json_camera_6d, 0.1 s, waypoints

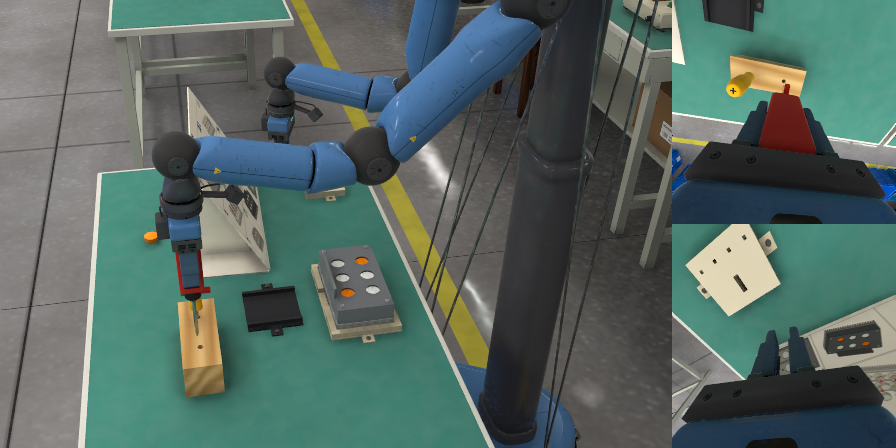R -132 -162 1996, -1 83 55, -12 55 -83, 18. L -249 78 1390, 0 83 56, 21 55 -81, 46. Base. Camera 1089, 1 -83 -56
{"right": {"position": [-0.132, -0.162, 1.996], "rotation": [0.992, 0.077, -0.097, -0.124, 0.548, -0.828], "gripper": 0.018}, "left": {"position": [-0.249, 0.078, 1.390], "rotation": [0.978, -0.114, 0.175, 0.208, 0.547, -0.811], "gripper": 0.046}, "base": [0.000, 0.000, 0.000]}

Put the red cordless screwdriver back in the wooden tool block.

{"right": {"position": [-0.131, -0.162, 1.997], "rotation": [0.992, 0.082, -0.095, -0.124, 0.548, -0.827], "gripper": 0.018}, "left": {"position": [-0.247, 0.084, 1.395], "rotation": [0.975, -0.118, 0.187, 0.221, 0.544, -0.809], "gripper": 0.036}, "base": [0.000, 0.000, 0.000]}
